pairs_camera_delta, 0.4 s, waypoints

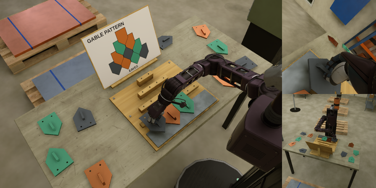R 71 126 1111, 0 57 82, -78 51 -36, 8, tips 13 31 103, 20 51 104, 5 51 104, -8 36 47, -18 35 43. Base. Camera 1055, -2 -58 -81

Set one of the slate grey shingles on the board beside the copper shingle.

position x=-1 y=+11 z=+11 rotation rx=-0.1 ry=-0.3 rz=+0.1 grip=-7 thumb thumb_x=+1 thumb_y=+10 thumb_z=-4 index index_x=-1 index_y=-5 index_z=-2 middle middle_x=+1 middle_y=-4 middle_z=-2 ring ring_x=+0 ring_y=+0 ring_z=+0 little little_x=+0 little_y=+0 little_z=+0 | base forward=+0 left=+0 turn_left=+0.0
